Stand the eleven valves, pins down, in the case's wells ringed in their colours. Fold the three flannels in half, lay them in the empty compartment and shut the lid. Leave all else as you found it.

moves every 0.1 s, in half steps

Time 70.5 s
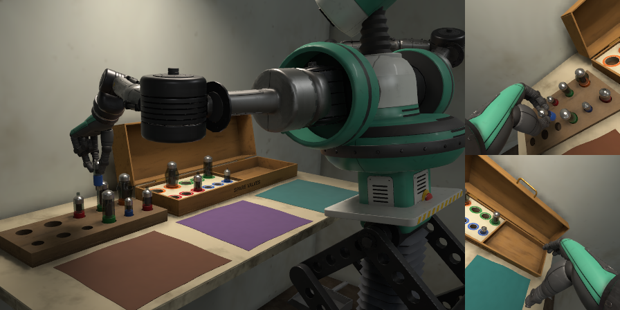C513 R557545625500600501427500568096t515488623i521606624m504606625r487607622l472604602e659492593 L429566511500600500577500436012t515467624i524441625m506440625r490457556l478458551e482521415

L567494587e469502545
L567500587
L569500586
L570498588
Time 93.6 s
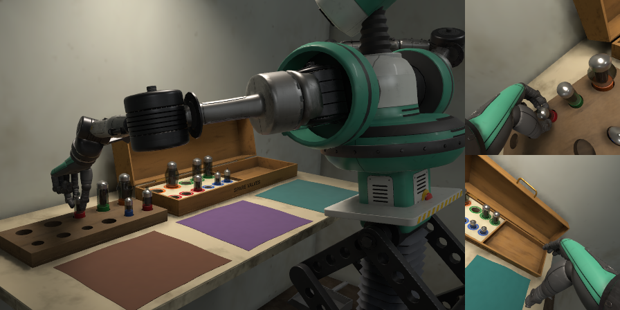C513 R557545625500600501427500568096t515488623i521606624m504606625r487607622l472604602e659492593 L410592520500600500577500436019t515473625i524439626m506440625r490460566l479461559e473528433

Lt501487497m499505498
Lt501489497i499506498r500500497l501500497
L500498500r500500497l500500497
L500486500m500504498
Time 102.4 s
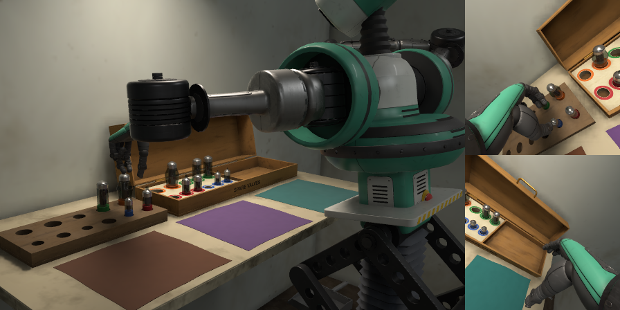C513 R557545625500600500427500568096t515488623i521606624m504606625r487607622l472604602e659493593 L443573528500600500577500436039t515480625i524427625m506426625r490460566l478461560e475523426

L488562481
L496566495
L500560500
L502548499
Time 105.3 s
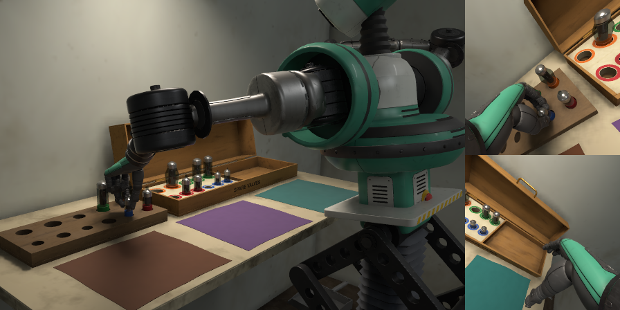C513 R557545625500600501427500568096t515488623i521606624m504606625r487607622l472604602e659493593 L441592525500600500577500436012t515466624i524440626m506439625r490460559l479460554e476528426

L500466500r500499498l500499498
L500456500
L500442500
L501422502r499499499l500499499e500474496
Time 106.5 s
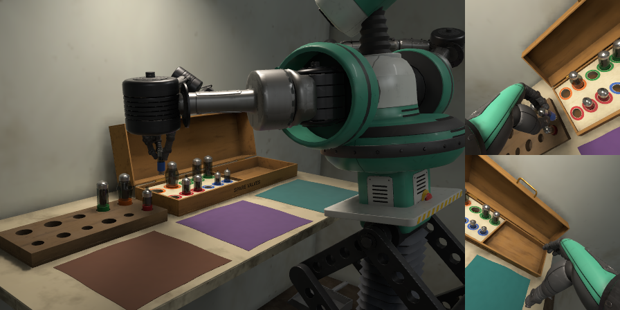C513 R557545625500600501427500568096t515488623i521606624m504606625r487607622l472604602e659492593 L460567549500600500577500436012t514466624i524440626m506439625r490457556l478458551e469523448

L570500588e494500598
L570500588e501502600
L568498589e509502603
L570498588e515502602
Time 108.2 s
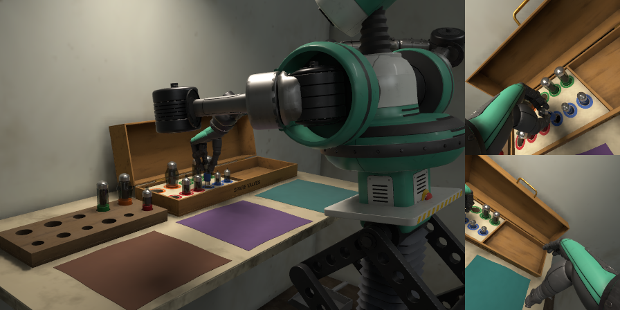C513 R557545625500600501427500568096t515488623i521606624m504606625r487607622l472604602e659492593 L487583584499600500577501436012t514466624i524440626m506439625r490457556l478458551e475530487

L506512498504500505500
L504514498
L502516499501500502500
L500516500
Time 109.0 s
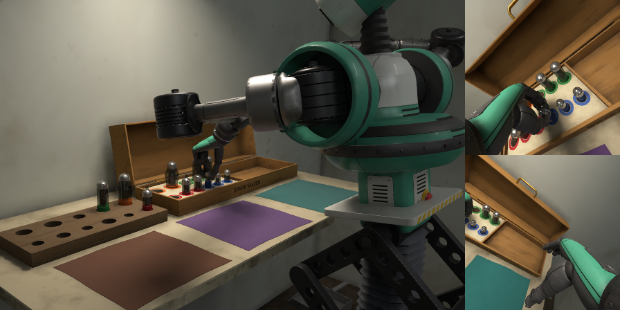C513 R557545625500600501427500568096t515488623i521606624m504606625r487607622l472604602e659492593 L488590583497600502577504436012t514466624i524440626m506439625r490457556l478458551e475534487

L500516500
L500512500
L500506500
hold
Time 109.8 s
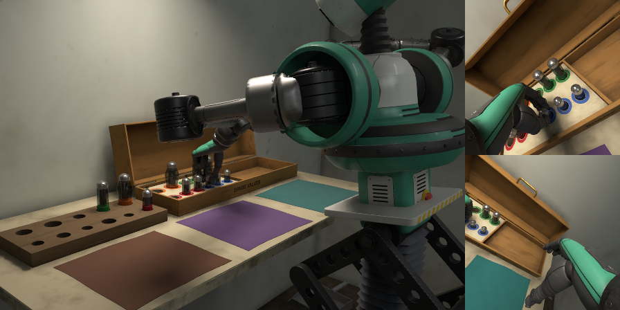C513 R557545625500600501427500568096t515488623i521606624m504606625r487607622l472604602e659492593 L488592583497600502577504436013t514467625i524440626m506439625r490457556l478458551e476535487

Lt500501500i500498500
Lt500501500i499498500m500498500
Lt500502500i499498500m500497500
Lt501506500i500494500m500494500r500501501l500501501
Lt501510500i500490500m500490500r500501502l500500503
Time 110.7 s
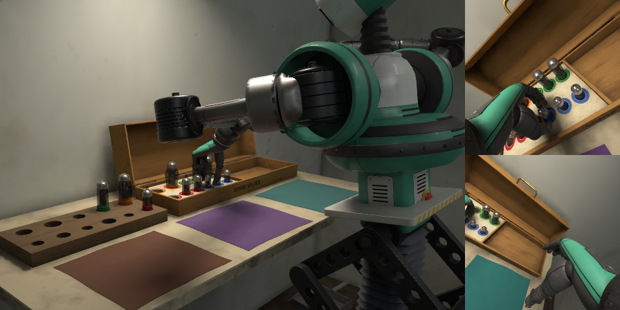C513 R557545625500600501427500568096t515488623i521606624m504606625r487607622l472604602e659492593 L488593583497600502577504436035t515478625i524428625m506428625r490460562l478461556e476535487

hold
Lr500500502
hold
hold
L500484500t500505500i500495500m500495500
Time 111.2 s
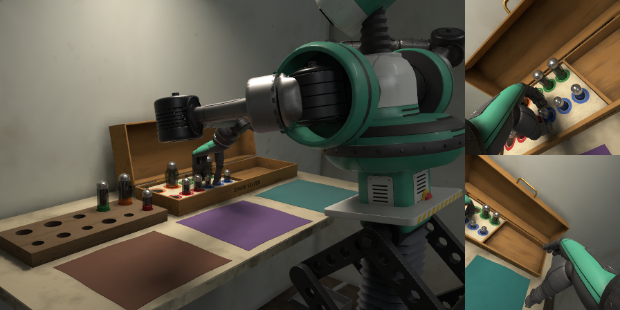C513 R557545625500600501427500568096t515488623i521606624m504606625r487607622l472604602e659492593 L488592583497600502577504436036t515478625i524428625m507428625r490460566l479461559e476535487

L500466500499500498500t500506500i500493500m500494500
L500442500e494470500
L497424499497500497500i500498500e492460501
L492412497496500495500m500499500e492458497
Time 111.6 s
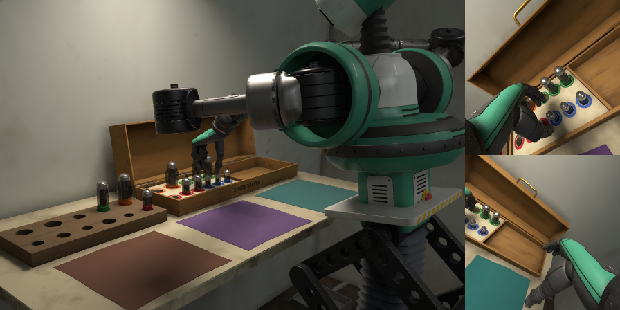C513 R557545625500600501427500568096t515488623i521606624m504606625r487607622l472604602e659492593 L488582583498600502577503436047t515484625i524422625m507422625r490460566l479461559e474530487

L482416488e490464487
L456442467e482474458
L428472443499500498500e477488429
L413490432e478496416
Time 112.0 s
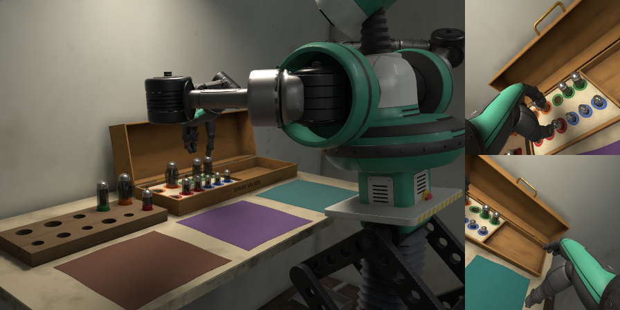C513 R557545625500600500427500568096t515488623i521606624m504606625r487607622l472604602e659492593 L479569577500600500577500436048t515484625i524422625m507422625r490460566l479461559e471524479

L410498430e482498412
L410502430498500501500e488498416
L409498432
L410500431
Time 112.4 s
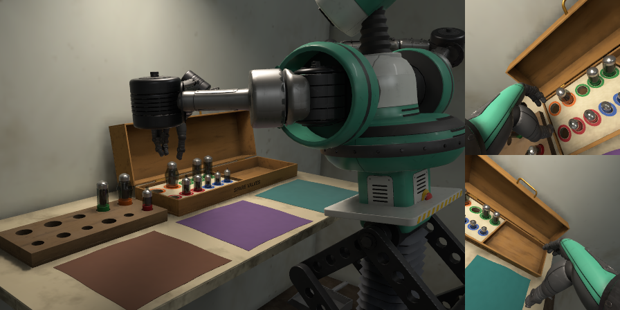C513 R557545625500600500427500568096t515488623i521606624m504606625r487607622l472604602e659492593 L460569563500600500577500436048t515484625i524422625m507422625r490460566l479461559e468524461

L410500430
L410500430
L410500430
L410500430e508492447
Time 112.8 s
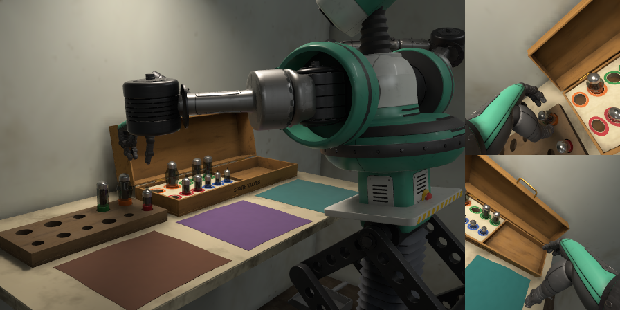C513 R557545625500600500427500568096t515488623i521606624m504606625r487607622l472604602e659492593 L441569548500600500577500436048t515484625i524422625m507422625r490460566l479461559e469524447

L412502431e508490453
L420510438
L433524448
L457544466
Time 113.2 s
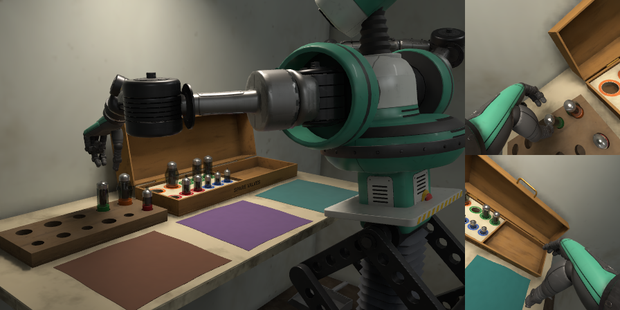C513 R557545625500600501427500568096t515488623i521606624m504606625r487607622l472604602e659493593 L424572536500600500576500436048t515484625i524422625m507422625r490460566l479461559e471524439

L482560484
L496564495
L500556500
L500542500
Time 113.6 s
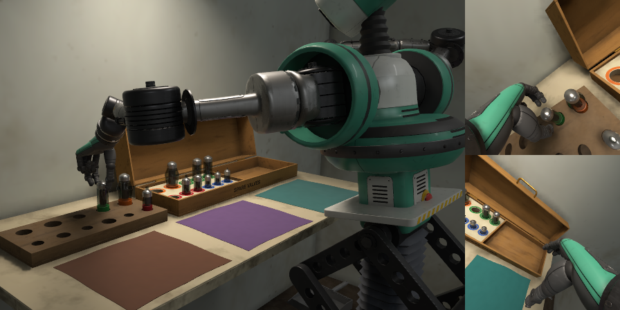C513 R557545625500600501427500568096t515488623i521606624m504606625r487607622l472604602e659493593 L421584534500600500577500436048t515484625i524422625m507422625r490460566l479461559e471527439

L502530499
L502514499
hold
hold
L501496502t500496500i500503500m500503500
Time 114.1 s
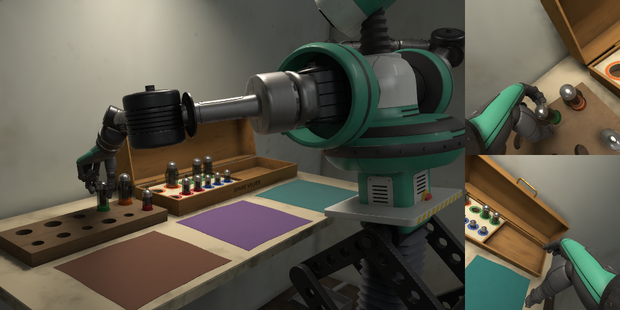C513 R557545625500600501427500568096t515488623i521606624m504606625r487607622l472604602e659492593 L421588534500600500577500436048t515484625i524422625m507422625r490460566l479461559e471529439

L502492504t500494500i500505500m500505500
Lm500505500
Lt500495500i500504500m500505500
Lt500495500i500504500m500505500
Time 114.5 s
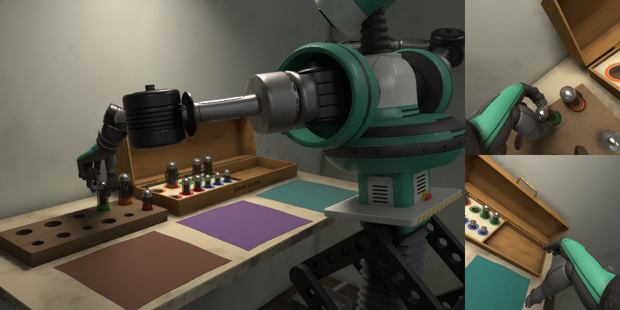C513 R557545625500600501427500568096t515488623i521606624m504606625r487607622l472604602e659492593 L421587534500600500577500436037t515479625i524427625m507427625r490460566l479461559e471528439

Lt500495500i500504500m500505500
Lt500495500i500504500m500505500
Lt500495499i500504500m500505500
Lt500494499i500504500m500505500
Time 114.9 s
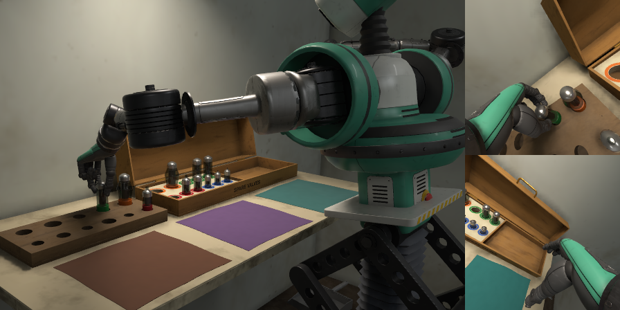C513 R557545625500600501427500568096t515488623i521606624m504606625r487607622l472604602e659492593 L421587534500600500577500436026t515473625i524432625m507433626r490460566l479461559e471528439

Lt500499500i500504500m499500500
Lt500498499i500501500m500502499
Lt501492498i500502499m500504498r500500499l500500499
Lt501486497i499504499m500507498r500500497l501500497
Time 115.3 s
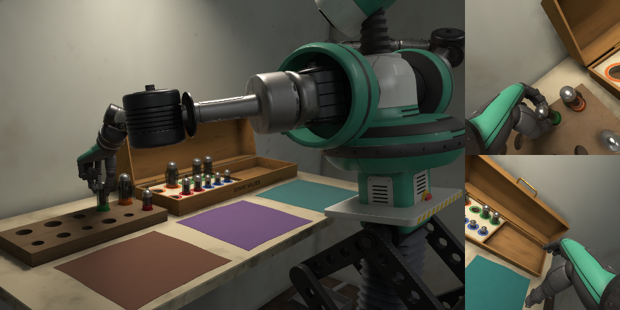C513 R557545625500600501427500568096t515488623i521606624m504606625r487607622l472604602e659493593 L421587534500600500577500436024t515472624i524434625m507434625r490460565l479461559e471528439

Lt501489497i499504499m500505498
Lm500506498r500500497l501499497
Li499505499r500500497l501499497
hold
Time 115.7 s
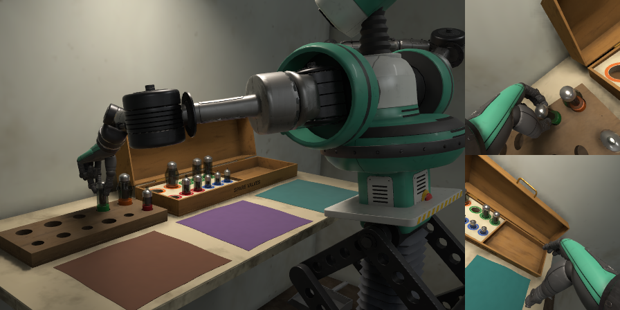C513 R557545625500600501427500568096t515488623i521606624m504606625r487607622l472604602e659493593 L421587534500600500577500436023t515472624i523434625m507434625r490460561l479460555e471528439

Lr500500497l500500498
L500496500t500489498l500500498
L500486500r500499497
L500474500l500499498
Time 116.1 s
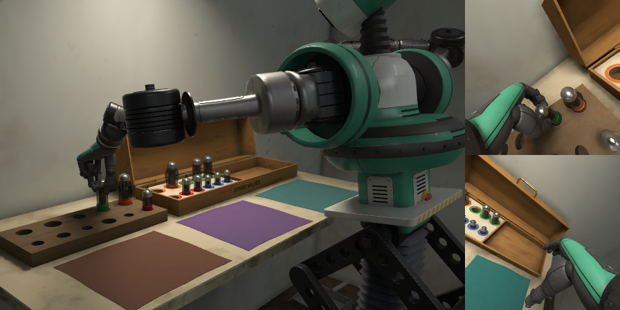C513 R557545625500600501427500568096t515488623i521606624m504606625r487607622l472604602e659493593 L421586534500600500577500436023t515472624i523434625m507434625r490460558l479460553e471528439

L500462500
L500452500
L500436500t500489497r499499499l500499499e499478498
L500420500e498472501
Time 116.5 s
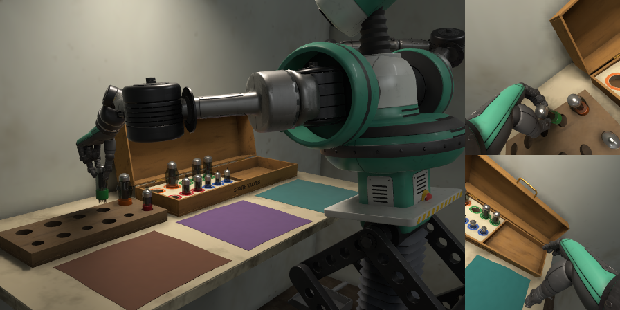C513 R557545625500600501427500568096t515488623i521606624m504606625r487607622l472604602e659492593 L421574534500600500577500436023t515471625i523434625m507434625r490459557l478459551e471525438

L502404504t500488497r500499499e497470503
L510402513i499506499m499507498r500498499
L530426541500504500500
L552458567500510500500i499506498
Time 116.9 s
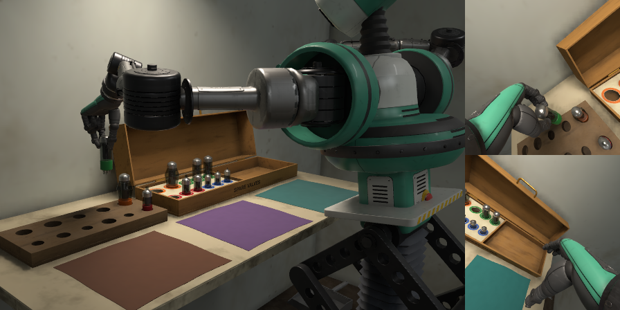C513 R557545625500600501427500568096t515488623i521606624m504606625r487607622l472604602e659492593 L426557539500600500575500434023t515471624i523434626m506435626r490457556l478458551e470520441

L565486583500512500500t501487496
L567494587500510500500t501486496m500507497
L567500587500510500500e492494568
L566500585500510500500e496492567
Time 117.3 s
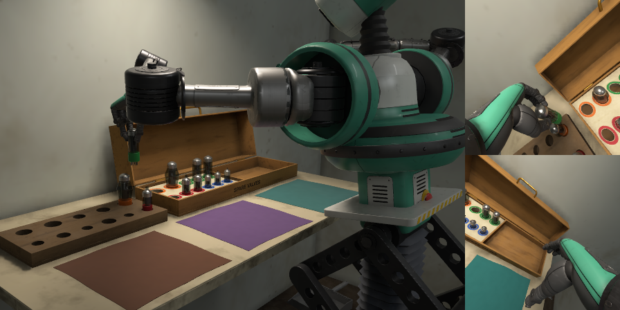C513 R557545625500600501427500568096t515488623i521606624m504606625r487607622l472604602e659492593 L440556557500600500570500428022t515471624i523434625m506435625r490457556l478458551e468520454

L568498584500512500500e499494570
L568500584500512500500e502498573
L566500585502510499500e507498578
L566500585502510499500e510498576
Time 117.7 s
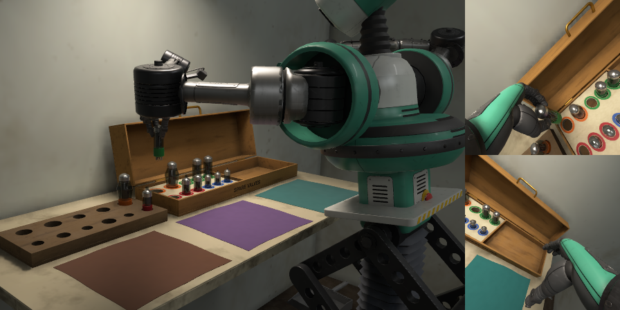C513 R557545625500600501427500568096t515488623i521606624m504606625r487607622l472604602e659492593 L454556575500600500564500423022t515471624i523434625m506435625r490457556l478458551e469519469

L568498584500510500500e516498580
L567502582500510500500e521498580
L556510572503510501500
L545528555503508501500
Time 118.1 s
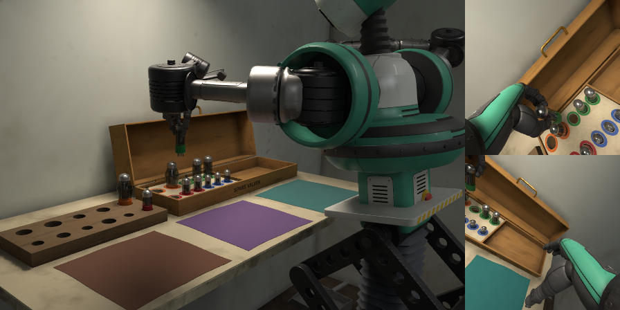C513 R557545625500600501427500568096t515488623i521606624m504606625r487607622l472604602e659492593 L467558591500600500558500419022t515471624i523434625m506435625r490457556l478458551e473519485

L526548530
L509562511500502500500
L500568500
L501566497
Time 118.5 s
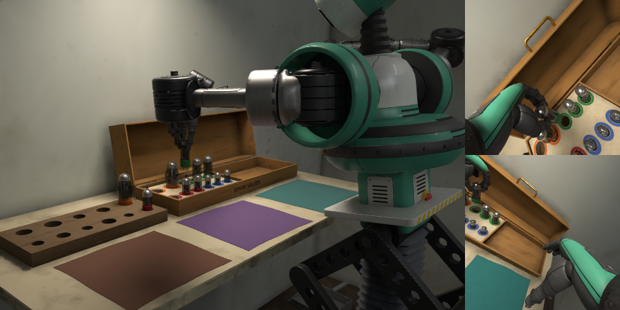C513 R557545625500600501427500568096t515488623i521606624m504606625r487607622l472604602e659492593 L469569594500600500557500418022t515471624i523434625m506435625r490457556l478458551e474524488

L501552497t500487496i500507498e501516497
L500532500
L500514500
hold
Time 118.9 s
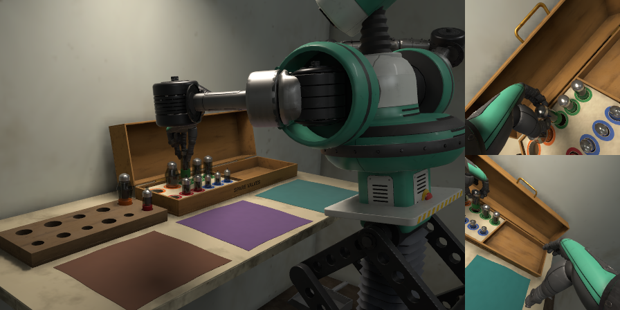C513 R557545625500600501427500568096t515488623i521606624m504606625r487607622l472604602e659492593 L469577594500600500557500418022t515471624i524434625m506435625r490457556l478458551e475527488

hold
hold
L502502499501500502500
L503506497504500505500
L505508496504500505500
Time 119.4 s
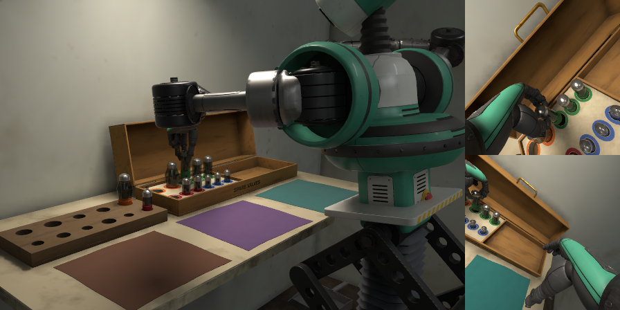C513 R557545625500600501427500568096t515488623i521606624m504606625r487607622l472604602e659492593 L469578593498600501557502418022t515471624i524434625m506435625r490457556l478458551e474527487

L503508497502500506500
L504510498502500504500
L502514499
L500514500
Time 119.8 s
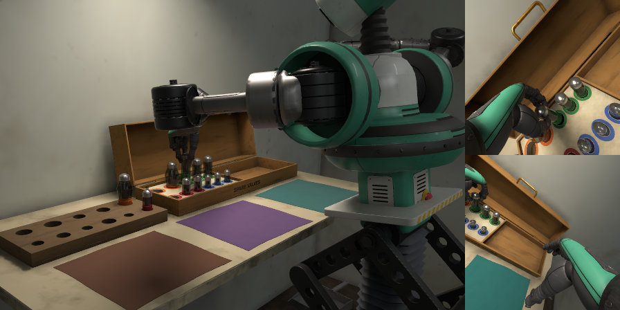C513 R557545625500600501427500568096t515488623i521606624m504606625r487607622l472604602e659492593 L470581593496600502557504418022t515471624i524434625m506435625r490457556l478458551e474529487

L500514500
L500514500
L500514500
L500512500
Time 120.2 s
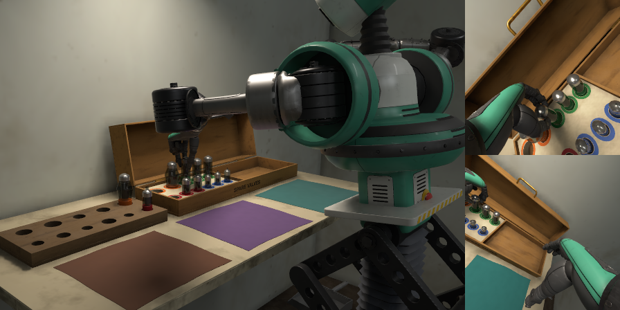C513 R557545625500600501427500568096t515488623i521606624m504606625r487607622l472604602e659492593 L470584593496600502557504418022t515471624i524434625m506435625r490457556l478458551e475530487

L502512499
L502512499
L502512499
hold
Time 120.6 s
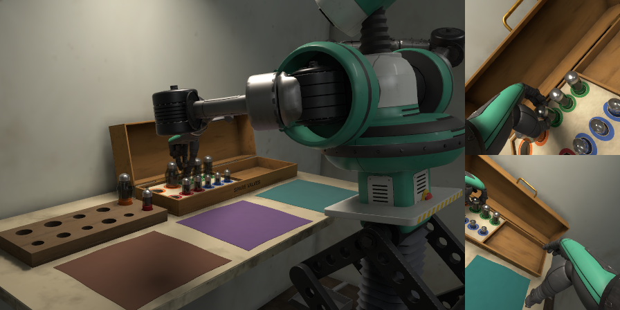C513 R557545625500600501427500568096t515488623i521606624m504606625r487607622l472604602e659492593 L470586593496600502557504418022t515471624i524434625m506435625r490457556l478458551e475532487

L500502500
hold
hold
Lt501490498i499505499m500505499
Lt500497499i499502499m500502499
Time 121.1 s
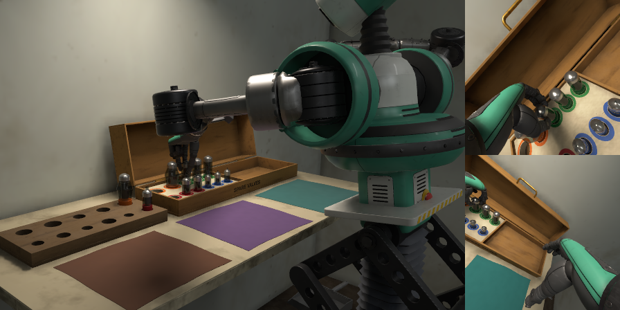C513 R557545625500600501427500568096t515488623i521606624m504606625r487607622l472604602e659492593 L470586593496600502557504418023t515472624i524434625m506435625r490457556l478458551e475532487

Lt500501500i500499500m500499500
Lt500501500i500499500m500499500
Lt500501500i500498500m500498500
Lt500502500i500497500m500498500
Lt500506500i500494500m500494500r500501501l500501501
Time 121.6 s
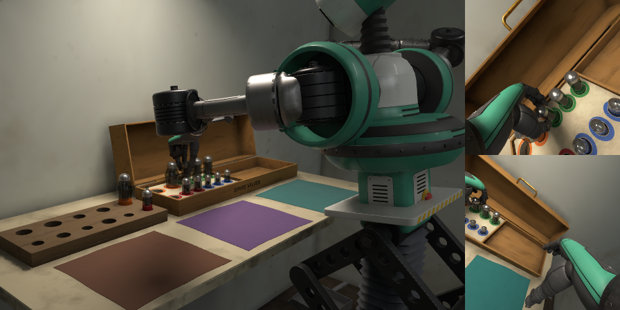C513 R557545625500600501427500568096t515488623i521606624m504606625r487607622l472604602e659492593 L470586593496600502557504418029t514475624i524431625m506432625r490457556l478458551e475532487

Lt500508500i500492500m500492500r500501502l501503503
Li500495500r500502506l500501504
Lt501504500r500501504l500501503
Lr500503504l500500506
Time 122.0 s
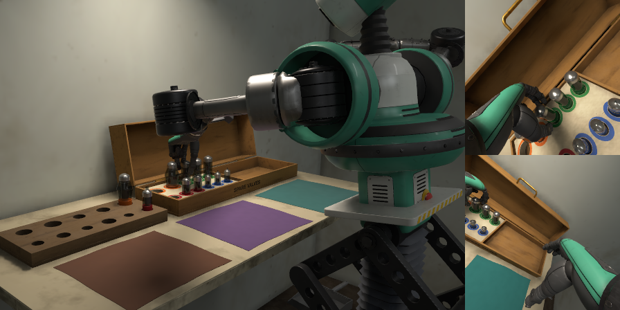C513 R557545625500600501427500568096t515488623i521606624m504606625r487607622l472604602e659492593 L470586593496600502557504418042t514482624i524425625m506425625r490459561l478460554e475532487

Lr500501505
hold
Lr500499503
hold
hold
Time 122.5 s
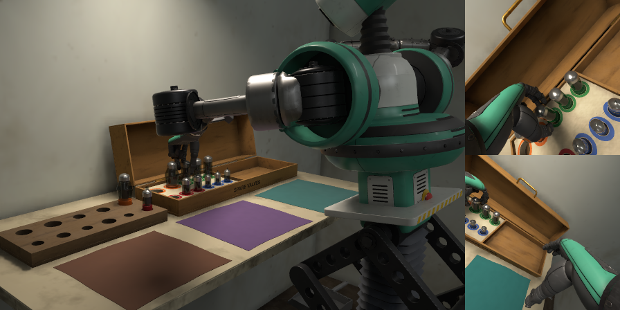C513 R557545625500600501427500568096t515488623i521606624m504606625r487607622l472604602e659492593 L470586593496600502557504418043t515482624i524425625m506424625r490460566l478461559e475532487

L500488500500496500500
L500476500499490498500
L500458500499482498500
L499448498498476496500e502472514
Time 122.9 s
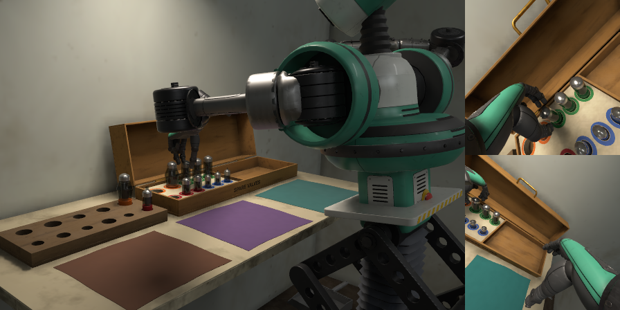C513 R557545625500600501427500568096t515488623i521606624m504606625r487607622l472604602e659492593 L470580593497600502565503424043t515482624i524425625m506424625r490460566l478461559e475530488

L498442496498474494500
L495444489498474494500
L486456462498480496500
L476468432499490498500
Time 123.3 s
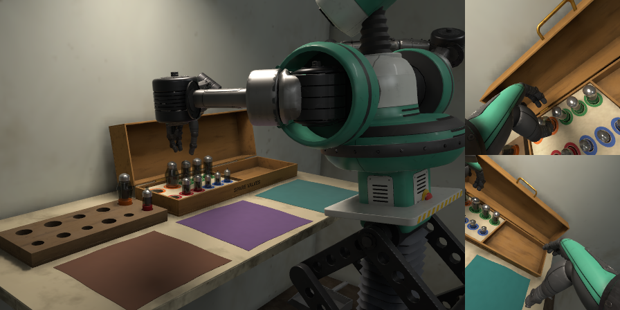C513 R557545625500600500427500568096t515488623i521606624m504606625r487607622l472604602e659492593 L468570588500600500576500435043t515482624i524425625m506424625r490460566l478461559e474525488

L467484407
L465494397e473492401
L464500394
L464500394
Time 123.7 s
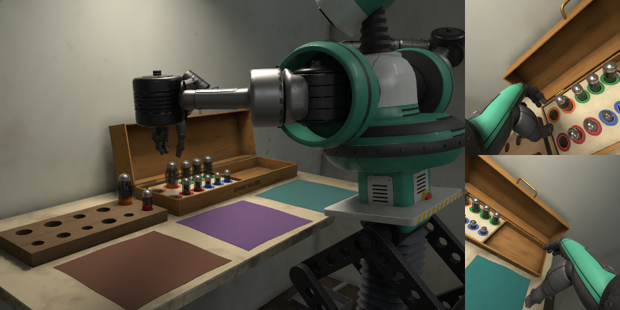C513 R557545625500600500427500568096t515488623i521606624m504606625r487607622l472604602e659492593 L460569567500600501576501435043t515482624i524425625m506424625r490460566l478461559e469524468

L464502394
L464500394
L465502396
L467508401
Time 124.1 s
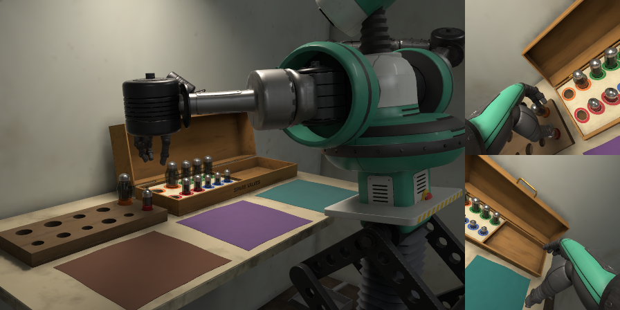C513 R557545625500600500427500568096t515488623i521606624m504606625r487607622l472604602e659492593 L453569545500600501576501435043t515482624i524425625m506424625r490460566l478461559e469524445

L475528426
L485550454e513502458
L493564479
L498568494
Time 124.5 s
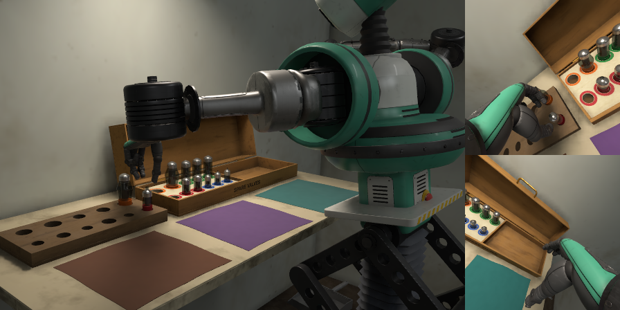C513 R557545625500600501427500568096t515488623i521606624m504606625r487607622l472604602e659493593 L450580536500600500576500435043t515482624i524425625m506424625r490460566l478461559e472525434

L500564500
L500554500
L501540497
L502528499
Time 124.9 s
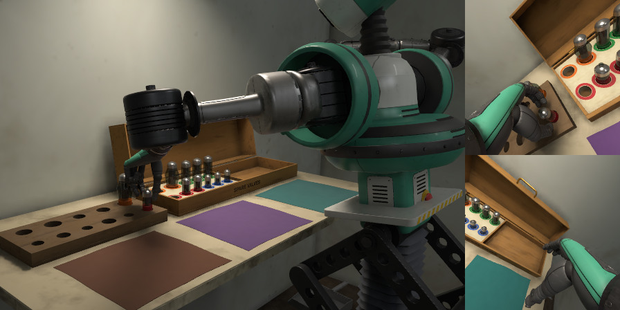C513 R557545625500600501427500568096t515488623i521606624m504606625r487607622l472604602e659492593 L450591536500600500576500435043t515482624i524425625m506424625r490460566l478461559e472528435

L500516500
hold
hold
hold
Lt500495500i500504501m500505500
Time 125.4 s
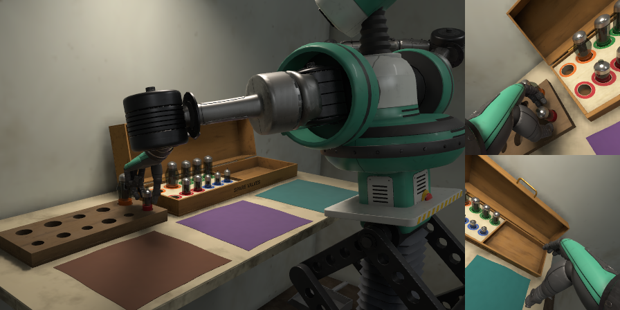C513 R557545625500600501427500568096t515488623i521606624m504606625r487607622l472604602e659492593 L450592536500600500576500435043t515482624i524425625m506424625r490460566l478461559e472529435

hold
Lt500495500i500505500m500505500
Lt500496500i500507500m500505500
Lt500496500i500506500m500505500
